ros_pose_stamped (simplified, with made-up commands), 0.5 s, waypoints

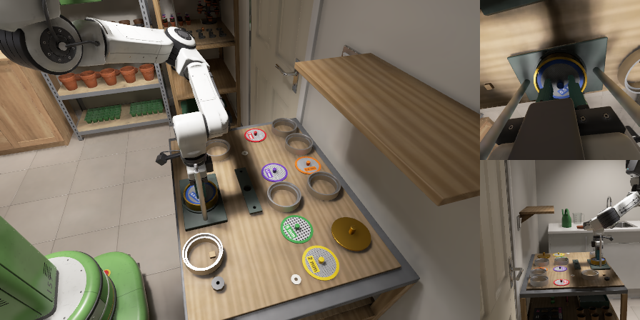R 564 -124 68, 0 0 -100, -18 -98 0, 32. Base. Camera 467 -651 658, 30 68 -67, 91 -42 -2
pose: {position: {x: 0.5641, y: -0.1240, z: 0.0679}, orientation: {x: -0.996, y: 0.089, z: 0.000, w: 0.002}}
gripper: {position: 0.0322}
base: {forward: 0.0000, left: 0.0000, turn_left: 0.000}

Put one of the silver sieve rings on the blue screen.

pose: {position: {x: 0.6298, y: -0.1356, z: 0.0894}, orientation: {x: -0.989, y: 0.147, z: 0.000, w: 0.001}}
gripper: {position: 0.0352}
base: {forward: 0.0001, left: 0.0000, turn_left: 0.000}
